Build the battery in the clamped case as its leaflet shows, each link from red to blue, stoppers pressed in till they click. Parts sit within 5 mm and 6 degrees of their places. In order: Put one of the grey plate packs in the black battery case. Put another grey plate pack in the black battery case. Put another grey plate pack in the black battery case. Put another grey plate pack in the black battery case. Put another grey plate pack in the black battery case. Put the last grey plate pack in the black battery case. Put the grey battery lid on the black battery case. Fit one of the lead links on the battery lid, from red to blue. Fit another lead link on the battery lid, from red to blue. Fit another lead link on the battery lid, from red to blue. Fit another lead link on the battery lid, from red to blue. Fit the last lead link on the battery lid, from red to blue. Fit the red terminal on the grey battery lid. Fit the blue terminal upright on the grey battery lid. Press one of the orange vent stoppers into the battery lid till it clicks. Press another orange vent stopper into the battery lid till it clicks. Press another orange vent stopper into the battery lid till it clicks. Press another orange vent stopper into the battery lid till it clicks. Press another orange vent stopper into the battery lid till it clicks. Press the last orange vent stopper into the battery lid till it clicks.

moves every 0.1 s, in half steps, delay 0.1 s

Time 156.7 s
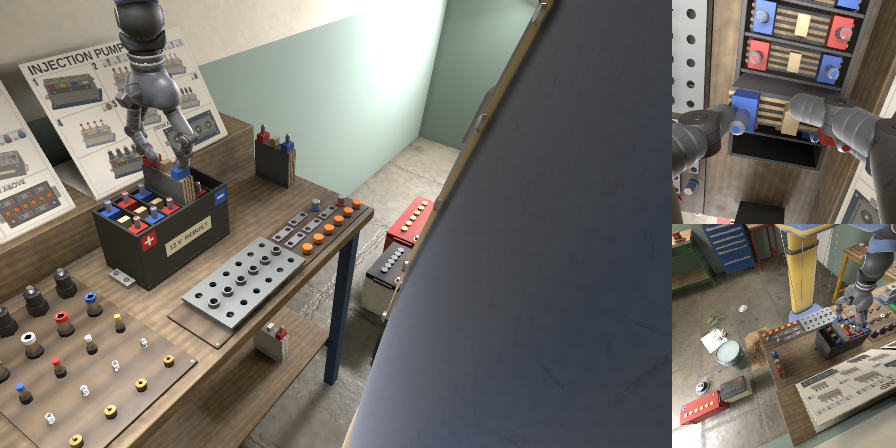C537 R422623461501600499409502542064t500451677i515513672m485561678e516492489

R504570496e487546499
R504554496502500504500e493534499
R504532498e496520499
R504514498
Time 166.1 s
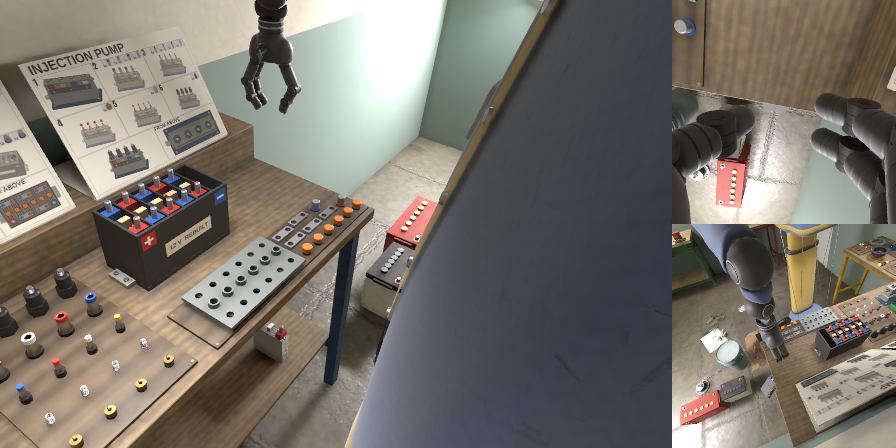C537 R468621537500600501409500542046t500465676i515533678m485534678e564500500

hold
hold
hold
hold
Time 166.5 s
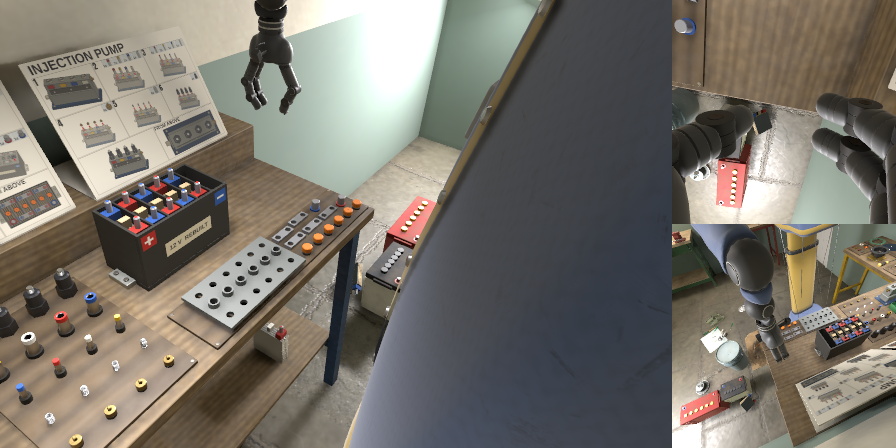C537 R468622537500600500409500542047t500465676i515534678m485534678e564500500

hold
hold
hold
hold
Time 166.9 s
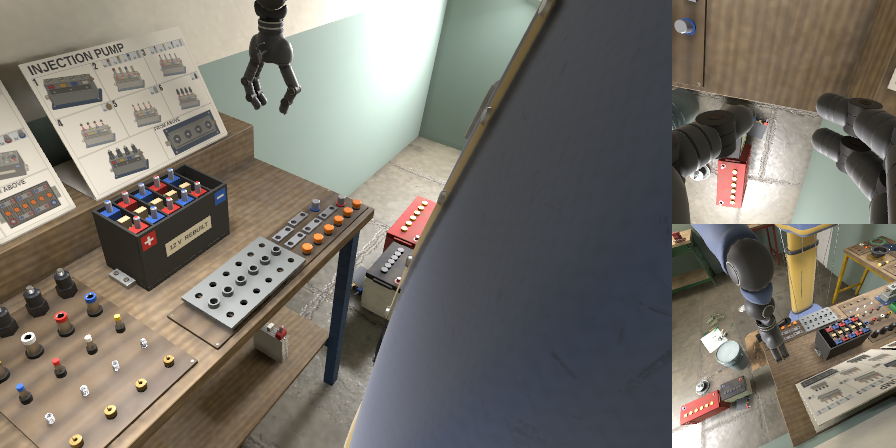C537 R468622537500600500409500542047t500464676i515534678m485534678e564500500

hold
B500498500
B500494500
B499490500
B499487501
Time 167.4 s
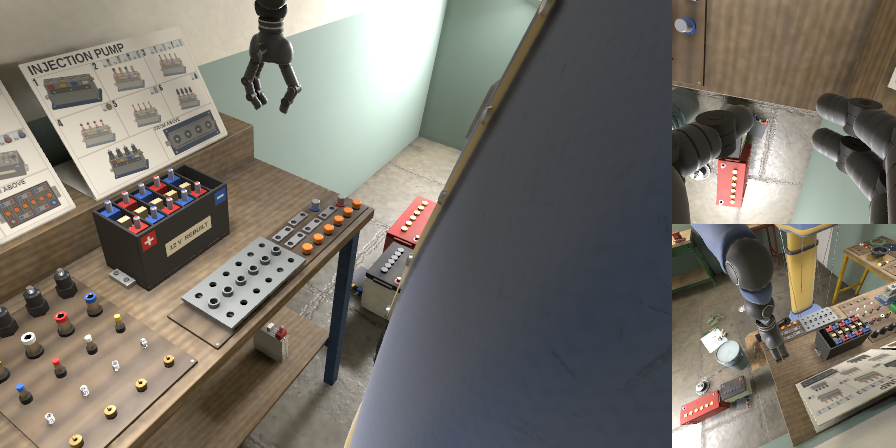C537 R468621538500600501409500542047t500464676i515534678m485534678e564500501

B499483501
B499479500
B499476500
B499473501
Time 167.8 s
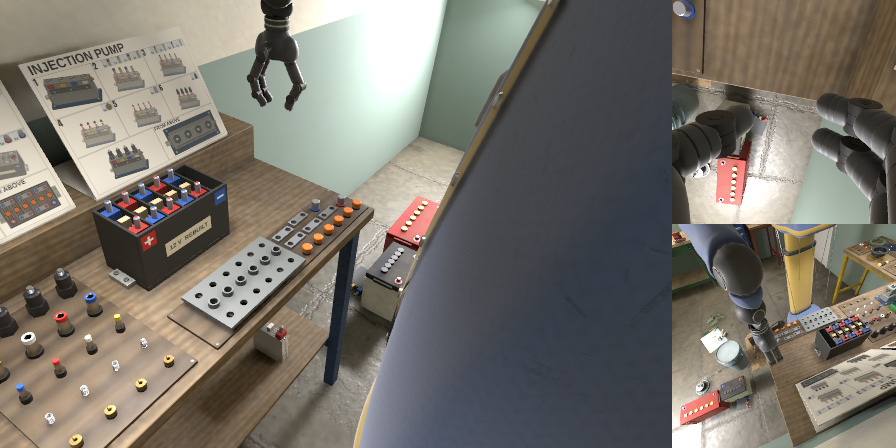C537 R471622544500600500409500542047t500464676i515534678m485534678e567500507

B498470501
B498467501
B498465501
B498462501
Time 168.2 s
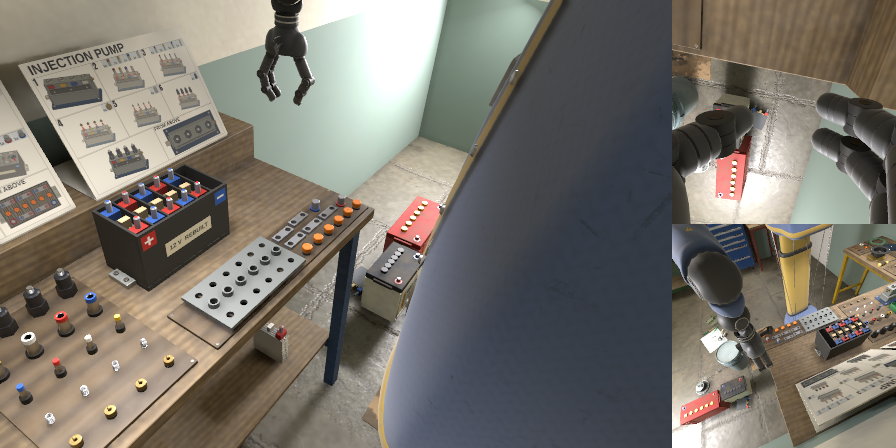C537 R476622554500600501409500541047t500464676i515534678m485534678e573500517

B498460501
B498458501
B498457501
B498457502
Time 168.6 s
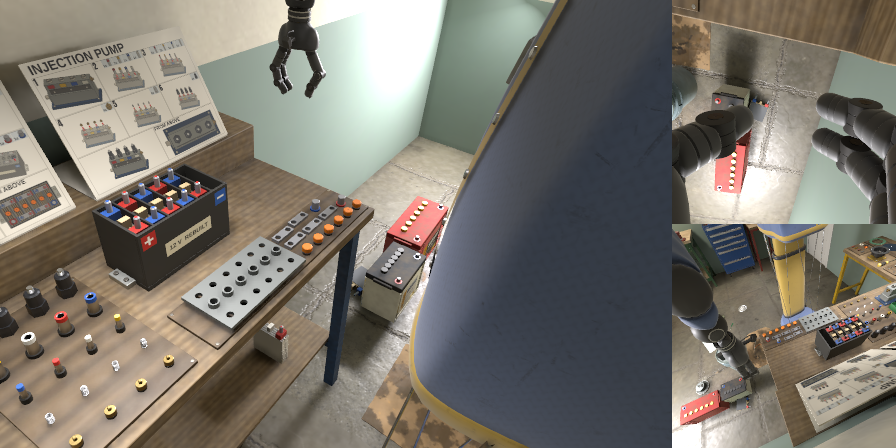C537 R484622569500600500409500541047t500464676i515534678m485534678e580500532

B497456502
B497456501
B498456501
B498456501
